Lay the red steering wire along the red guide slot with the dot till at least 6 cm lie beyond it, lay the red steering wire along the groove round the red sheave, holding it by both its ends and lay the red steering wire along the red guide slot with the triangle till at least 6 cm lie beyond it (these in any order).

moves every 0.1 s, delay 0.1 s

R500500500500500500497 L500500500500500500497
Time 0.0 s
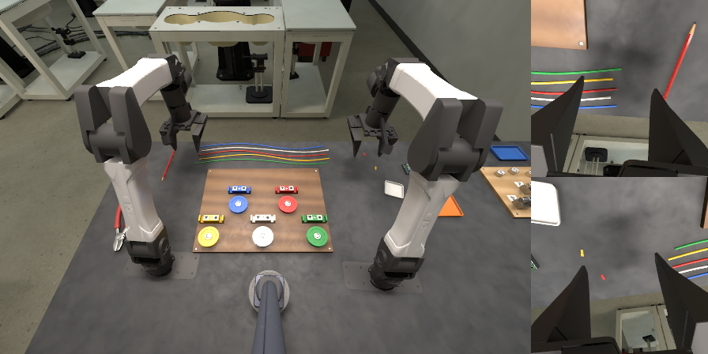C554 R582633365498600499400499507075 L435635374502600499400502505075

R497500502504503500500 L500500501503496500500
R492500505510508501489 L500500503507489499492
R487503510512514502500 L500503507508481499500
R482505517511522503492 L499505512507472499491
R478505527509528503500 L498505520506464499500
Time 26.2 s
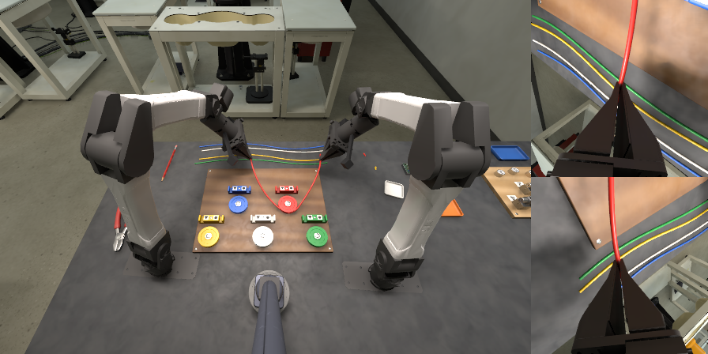C554 R547642371445582515419443514003 L490640371556581516419558487003

R458474528519501501500 L545488531515497499500
R456473528521498499500 L547487528516500501500
R457476525520495497500 L545490524515504503500
R461482524518492497500 L540494521513507505500
R465491522514490496500 L534498519511509505500
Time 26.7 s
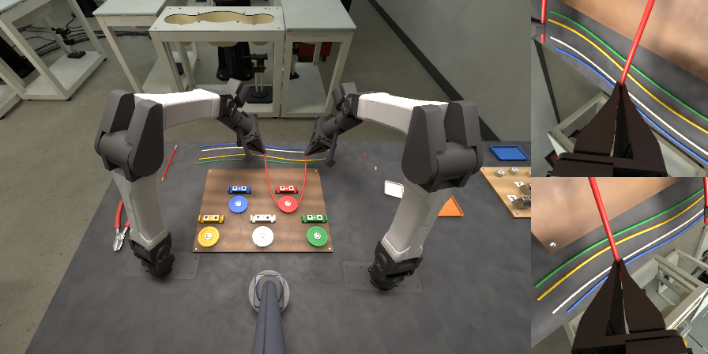C554 R533640375443579522420441506003 L504637375557579524420560495003

R472497522510491497500 L526501519509509505500
R480503522507492498500 L518502518507508504500
R487504523506494499500 L512499520506506501500
R492499524506496501500 L508497522
R494494524 L506494522505502498500
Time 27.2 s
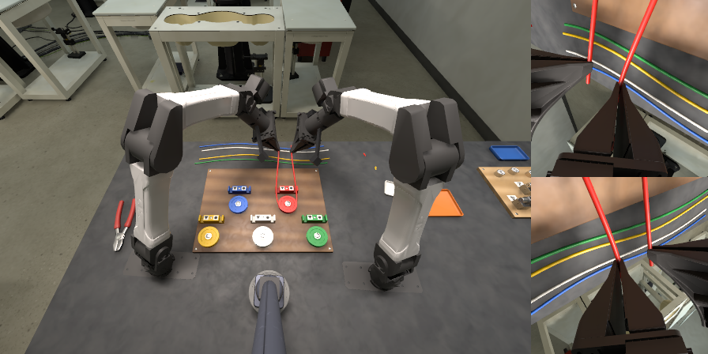C554 R523639377443579520418443493003 L514637378557579522418557507003

R494491523
hold
hold
L504491521
hold
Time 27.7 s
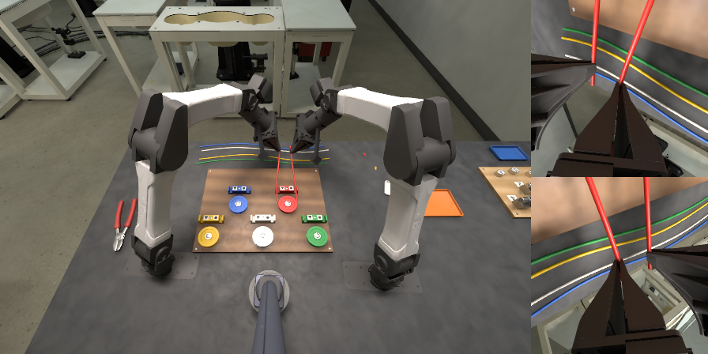C554 R523640377443581517418443493003 L514638378557580519418556508003

hold
R497491529511501505500 L504492527509499495500
R499493534512503506500 L504492532510499494500
R502499534509504507500 L505495536510499492500
R505506533506505508500 L506499538508500491500
R505511534504504508500 L506505537505501491500
R504514534503503507500 L506510536502501492500
R502515534501502506500 L504514533499500493500
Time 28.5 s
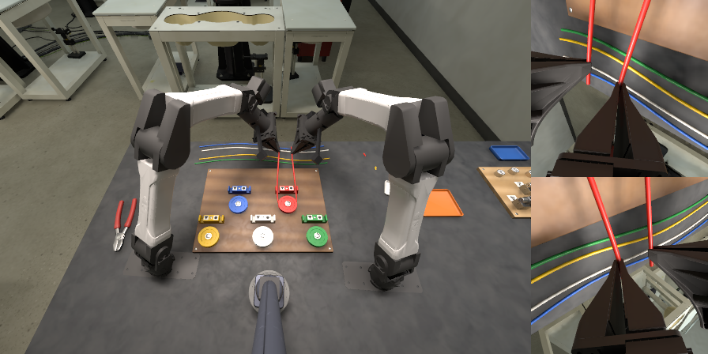C554 R524642378441580515419441497003 L514640379559580516419558507003

R500515532500500505500 L501517531497499495500
R500514530499500504500 L499518530496498496500
R503515528498501504500 L498518529495497496500
R506514527499501503500 L498515528496497497500
R507513526501502503500 L498512527498497497500
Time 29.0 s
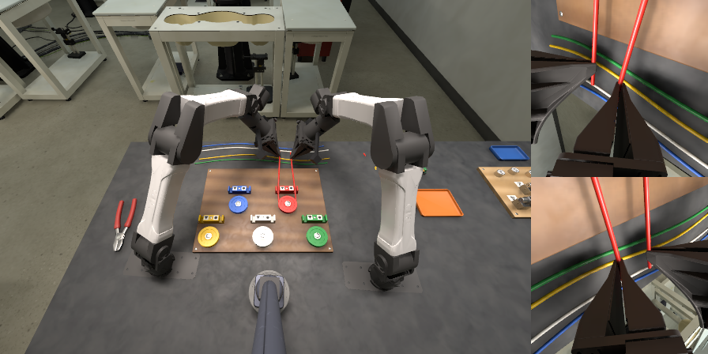C554 R524650379439579504421439505003 L515649380561579503421561500003

L498506527
R504504526
R503500526509501502500 L498498527507496497500
hold
L499498527
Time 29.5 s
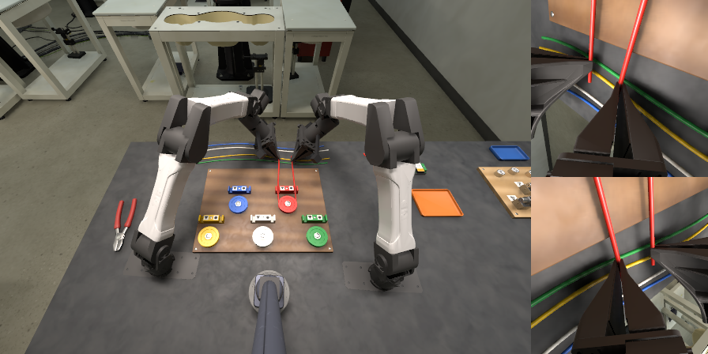C554 R525653379438579498422439510003 L515653380561579496421561494003

hold
R502501527511501502500 L499498529509496498500
R503500528512501501500 L499499533510495498500
R502501525511501501510 L499499530509496499510
R502502518508500501503 L500500522506497499504
R502499511505500500504 L500498514504498500505
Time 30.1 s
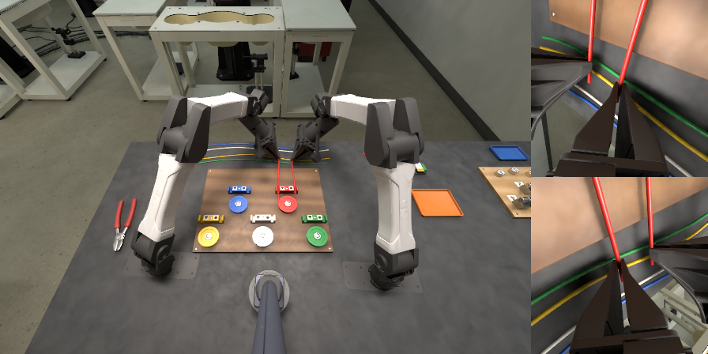C554 R525653380438578499422438510013 L515652381562579497421561495013

R503494503502499500500 L500497501501500501500
R504487501501499500518 L498492493499502501518
R506478500501499501500 L492486490499502500500
R513468497502499502526 L484478486497502500526
R524459495 L474470482496503500500
